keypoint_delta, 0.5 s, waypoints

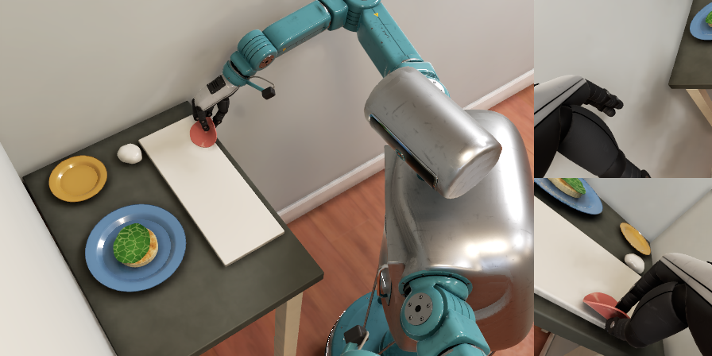R -135 1115 956, -13 99 -6, -92 -14 -37, 0, tips 16 37 123, 17 52 126, 7 44 67. L 3 888 235, 0 100 0, 100 0 -9, 96, tips 15 12 123, 21 -106 124, 4 -106 125. Base. Camera 1156, 0 81 59, 100 0 0

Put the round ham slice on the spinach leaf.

R488428487484498494484495494t500502499i500496498m500500500 L500500500 B500500500
